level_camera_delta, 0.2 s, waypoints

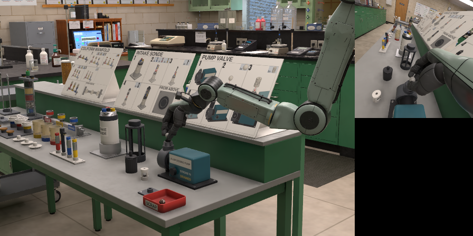R -42 427 1720, -40 92 4, -33 -19 93, 10, tips 20 40 148, 30 70 150, 8 69 150, -13 52 67. Base. Camera 578, 0 21 98, 100 2 0

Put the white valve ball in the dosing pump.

R500505500501500500490t500502499i500498500m500499500r500500500 B500500500
